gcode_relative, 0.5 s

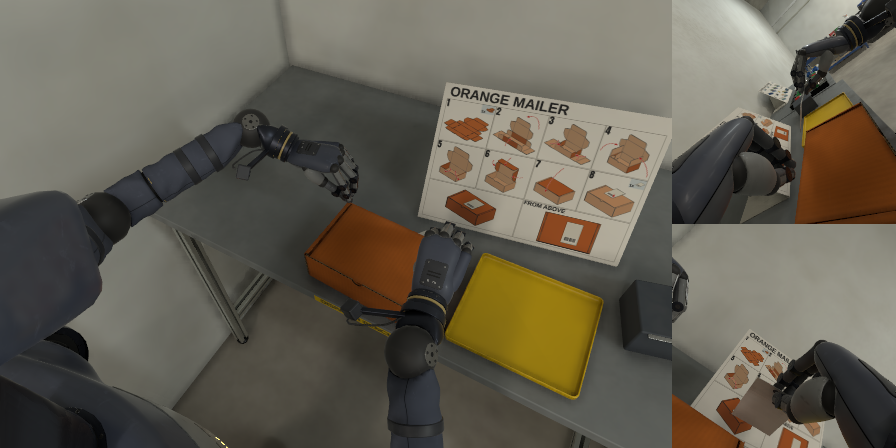R 571 -102 1051, 81 11 -58, 57 8 82, 0, tips 15 41 124, 21 53 125, 4 52 124, -12 48 121, -27 50 110. L 612 109 1022, 10 -49 -87, -16 85 -50, 0, tips 15 -43 125, 21 -53 126, 4 -51 125, -13 -51 122, -27 -53 109. Base. Camera 111 -223 1675, 51 37 -78, 51 -86 -7

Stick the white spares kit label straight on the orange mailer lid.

T1 G91 G1 X-9.9 Y83.7 Z-2.4 A0.0 B0.0 C-2.2 S0.3
